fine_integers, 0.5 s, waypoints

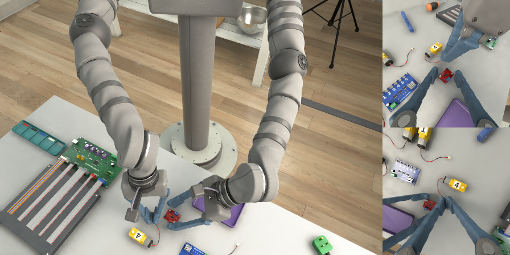R 728 -47 29, 20 3 -98, 17 -99 0, 0. L 713 11 25, 12 -73 -67, -99 -16 0, 45. Camera 957 89 724, -61 -8 -79, -11 99 -1
72810,-4704,2942,-30986,-2648,-3253,0,71334,1083,2491,18837,-15957,8371,4529

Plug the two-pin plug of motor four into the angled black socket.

72810,-4712,2944,-30987,-2647,-3252,0,69643,844,2282,18838,-15958,8372,4529
